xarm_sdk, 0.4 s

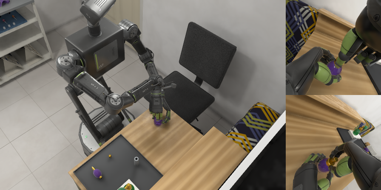R 462 63 87, 7 0 -100, 70 -71 5, 20, tips 12 30 124, 24 66 125, 6 65 125, -10 41 57, -22 42 51. L 466 65 44, 22 -85 -48, -97 -26 0, 47, tips 16 -14 125, 21 -74 125, 4 -78 125, -12 -76 122, -28 -73 109. Base. Camera 945 -609 1332, -42 45 -79, 72 70 2
right.set_servo_cartesian([461.9, 62.6, 86.5, 177.3, -2.6, 44.7])
right.set_gripper_position(179)
right.move_thumb(12.0, 29.9, 123.9)
right.move_index(24.0, 65.8, 125.4)
right.move_middle(5.9, 64.6, 125.4)
right.move_ring(-9.6, 41.1, 56.9)
right.move_little(-21.8, 41.5, 51.2)
left.set_servo_cartesian([465.8, 65.4, 43.8, 179.9, -61.4, -75.1])
left.set_gripper_position(416)
left.move_thumb(15.8, -14.0, 124.7)
left.move_index(21.0, -74.4, 125.0)
left.move_middle(4.2, -77.6, 125.3)
left.move_ring(-11.6, -76.3, 121.7)
left.move_little(-28.0, -72.9, 109.0)
base.move(0.0, 0.0, 0.0)

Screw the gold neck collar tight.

right.set_servo_cartesian([462.2, 63.8, 87.4, 177.2, -2.9, 20.4])
right.set_gripper_position(42)
right.move_thumb(18.0, 48.0, 118.0)
right.move_index(22.1, 54.2, 122.0)
right.move_middle(5.7, 55.0, 121.8)
right.move_ring(-10.6, 42.1, 55.9)
right.move_little(-21.5, 41.6, 51.0)
left.set_servo_cartesian([465.3, 65.4, 39.3, 179.3, -60.9, -74.4])
left.set_gripper_position(283)
left.move_thumb(13.4, -45.7, 117.6)
left.move_index(19.9, -60.1, 121.9)
left.move_middle(4.5, -66.3, 122.9)
left.move_ring(-11.2, -71.6, 120.7)
left.move_little(-27.9, -72.7, 109.0)
base.move(0.0, -0.2, 0.0)
